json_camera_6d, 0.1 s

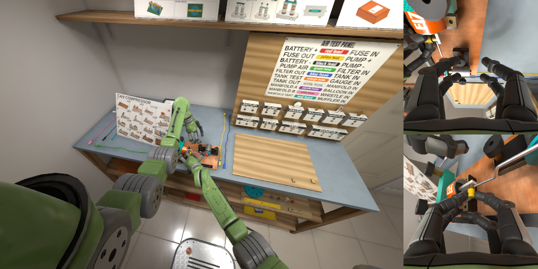R -83 133 855, -35 -25 90, 72 55 43, 8, tips 19 -10 146, 18 14 146, -18 -11 132, -18 -31 147. L -21 24 876, 33 68 65, 20 -73 66, 39, tips 18 27 146, 18 -28 147, -18 -27 147, -18 27 147. Base. Camera 773, 0 -67 -74
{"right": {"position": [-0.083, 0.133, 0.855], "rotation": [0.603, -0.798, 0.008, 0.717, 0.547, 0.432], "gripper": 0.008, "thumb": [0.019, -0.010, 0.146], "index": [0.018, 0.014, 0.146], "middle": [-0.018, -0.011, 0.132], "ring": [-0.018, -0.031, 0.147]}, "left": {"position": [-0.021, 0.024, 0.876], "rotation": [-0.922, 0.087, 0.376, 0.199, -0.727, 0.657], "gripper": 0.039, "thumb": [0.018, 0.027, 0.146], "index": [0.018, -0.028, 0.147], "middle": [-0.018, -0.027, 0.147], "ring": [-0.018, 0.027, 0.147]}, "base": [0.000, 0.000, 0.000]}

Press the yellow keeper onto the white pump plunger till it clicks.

{"right": {"position": [-0.082, 0.133, 0.855], "rotation": [0.602, -0.798, 0.008, 0.717, 0.546, 0.433], "gripper": 0.000, "thumb": [0.019, 0.005, 0.138], "index": [0.018, 0.000, 0.140], "middle": [-0.018, -0.012, 0.132], "ring": [-0.018, -0.031, 0.147]}, "left": {"position": [-0.021, 0.023, 0.876], "rotation": [-0.923, 0.087, 0.376, 0.199, -0.727, 0.657], "gripper": 0.039, "thumb": [0.018, 0.028, 0.147], "index": [0.018, -0.028, 0.147], "middle": [-0.018, -0.028, 0.147], "ring": [-0.018, 0.028, 0.147]}, "base": [0.000, 0.000, 0.000]}
